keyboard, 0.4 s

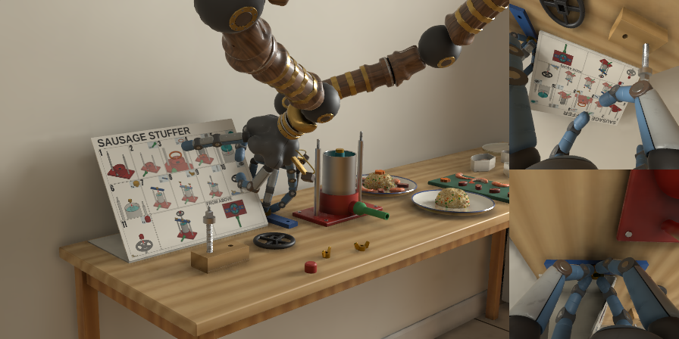R 34 556 1882, -21 96 -19, -2 -20 -98, 17, tips 0 -13 176, 18 -2 176, -2 23 178, -17 -3 176. L -37 384 1592, -59 61 52, 7 69 -73, 32, tips 0 26 163, 146 0 157, 0 -25 162, -146 0 157. Base. Camera 591, 0 24 97, 100 0 0

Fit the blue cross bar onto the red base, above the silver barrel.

R> d6 r1 w5 i2 l2 z19 thumb 0 -23 9 index 26 1 15 middle 1 26 13 ring -29 1 14
